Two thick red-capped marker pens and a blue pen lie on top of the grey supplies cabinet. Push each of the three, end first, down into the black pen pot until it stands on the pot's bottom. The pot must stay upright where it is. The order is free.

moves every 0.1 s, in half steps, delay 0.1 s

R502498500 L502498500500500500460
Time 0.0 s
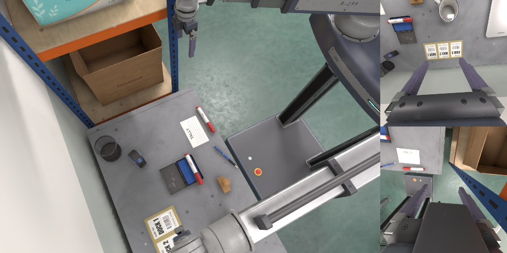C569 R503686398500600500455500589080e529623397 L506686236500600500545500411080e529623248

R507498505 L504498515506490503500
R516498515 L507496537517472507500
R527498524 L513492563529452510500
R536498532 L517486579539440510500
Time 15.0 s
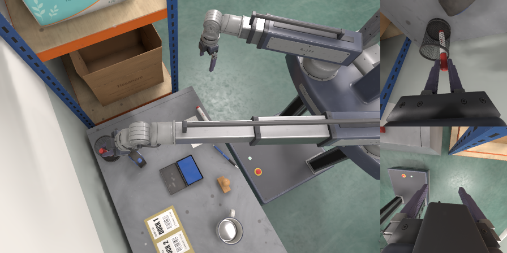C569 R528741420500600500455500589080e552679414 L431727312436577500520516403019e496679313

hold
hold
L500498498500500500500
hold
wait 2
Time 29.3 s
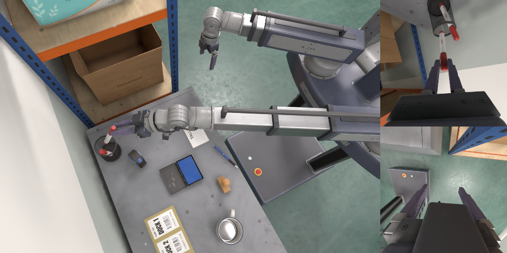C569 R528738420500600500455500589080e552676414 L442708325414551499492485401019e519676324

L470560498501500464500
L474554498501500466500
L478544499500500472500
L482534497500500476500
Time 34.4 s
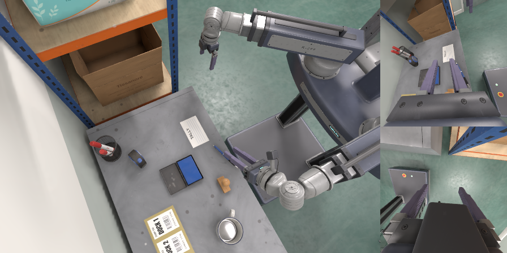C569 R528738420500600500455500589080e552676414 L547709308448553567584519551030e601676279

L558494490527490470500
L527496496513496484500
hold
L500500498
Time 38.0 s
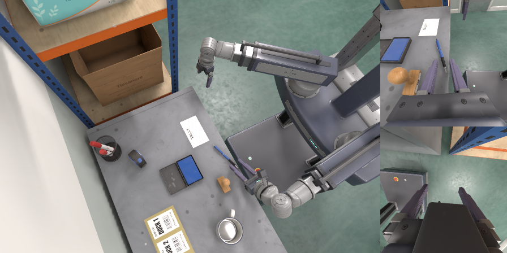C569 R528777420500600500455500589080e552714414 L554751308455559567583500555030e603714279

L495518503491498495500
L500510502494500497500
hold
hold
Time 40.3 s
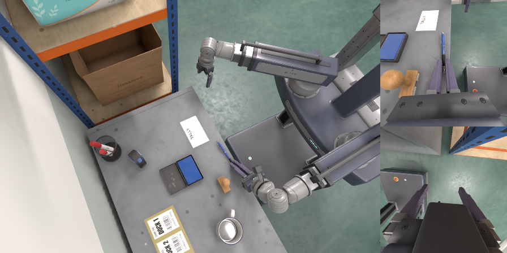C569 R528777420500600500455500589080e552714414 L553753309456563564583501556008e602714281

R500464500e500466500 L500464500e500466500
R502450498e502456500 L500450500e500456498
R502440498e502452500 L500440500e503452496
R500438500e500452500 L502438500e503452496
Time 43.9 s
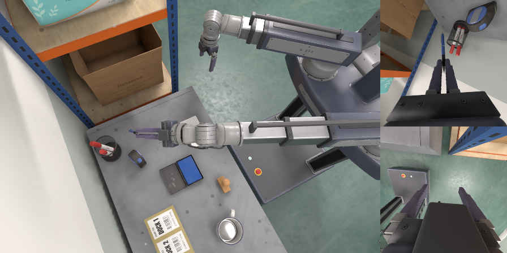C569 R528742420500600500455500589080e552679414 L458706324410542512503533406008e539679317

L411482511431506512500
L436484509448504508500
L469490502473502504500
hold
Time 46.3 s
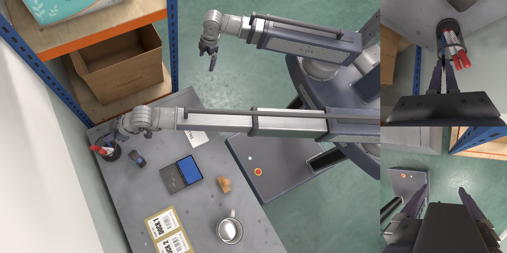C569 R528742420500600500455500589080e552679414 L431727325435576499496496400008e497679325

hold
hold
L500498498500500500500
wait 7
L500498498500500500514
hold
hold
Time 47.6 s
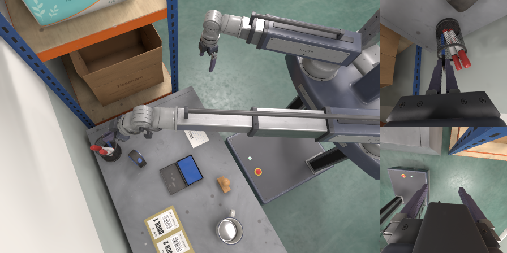C569 R528742420500600500455500589080e552679414 L431727325435576499496496400011e497679325

hold
hold
hold
L506494499500500502500
L522486501501500508500
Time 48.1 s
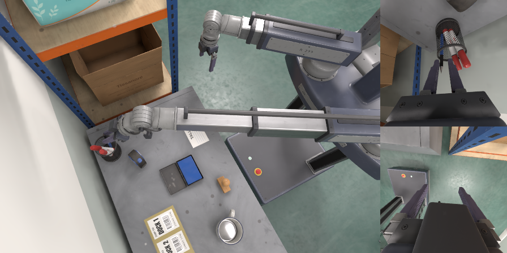C569 R528742420500600500455500589080e552679414 L431727325435576499496496400022e497679325

L540472502502500516500
L564460501500500524500
L581454500500500528528
L595456500498500524500
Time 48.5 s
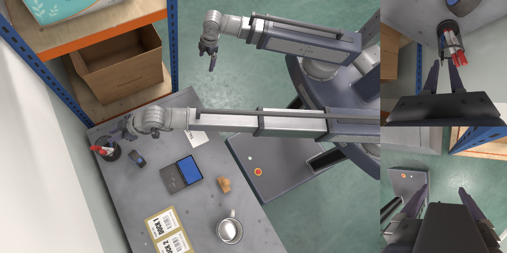C569 R528742420500600500455500589080e552679414 L440722325426567500497496400022e515679325

L595466500499500520500
L579476500500500512500
L555486500501500508500
L529492498
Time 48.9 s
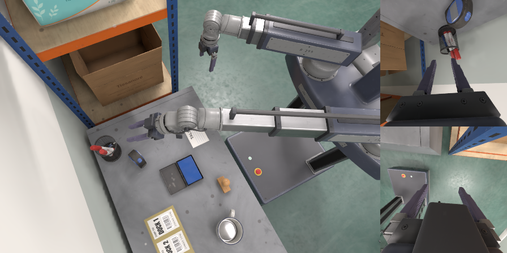C569 R528742420500600500455500589080e552679414 L458716325419558499497495400047e535679325

hold
hold
hold
hold
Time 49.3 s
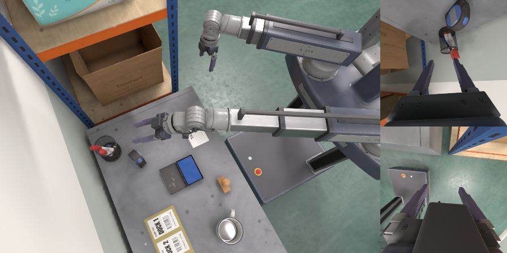C569 R528742420500600500455500589080e552679414 L460715325418557499498495400050e536679325

hold
hold
hold
hold
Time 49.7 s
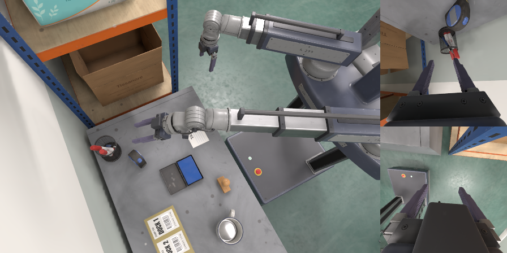C569 R528742420500600500455500589080e552679414 L460715325418557499498495400050e536679325

hold
hold
hold
hold
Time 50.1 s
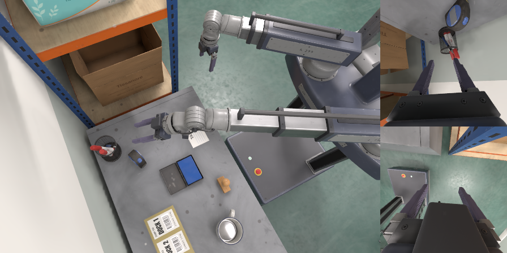C569 R528742420500600500455500589080e552679414 L460715325418557499498495400050e536679325

done
